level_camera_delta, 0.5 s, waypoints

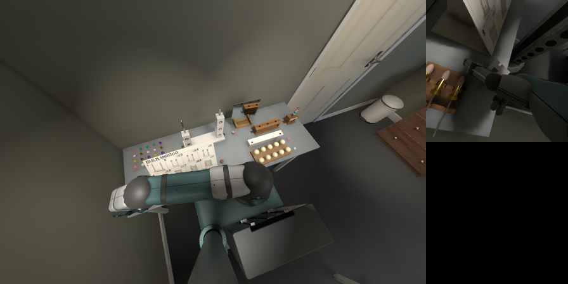R -467 958 58, -60 80 4, 80 60 -6, 0, tips 109 39 68, 20 40 112, 5 40 110. Base. Head -18 62. Camera 1028, 0 88 47, 100 0 0

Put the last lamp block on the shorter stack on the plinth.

R500524504500500501501t500500500i500500500m500500500 B500500500
